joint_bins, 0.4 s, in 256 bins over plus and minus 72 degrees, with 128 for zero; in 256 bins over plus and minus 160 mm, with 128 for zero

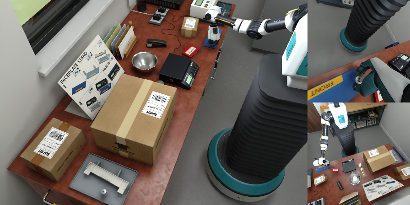R joints 32 32 55 39 -102 -136, 424 -498 47, 17 -29 -94, -46 82 -34, 20, tips 15 27 124, 23 62 125, 6 63 125, -9 40 63, -21 39 57. Torso joints 384. Base. Camera 399 1060 1284, 17 -59 -79, -96 -28 -1

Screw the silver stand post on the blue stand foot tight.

124 132 133 139 139 177 15 128 132 126 128 126 128 128 125 127 127 128 124 128 129 126 128 128 128 128
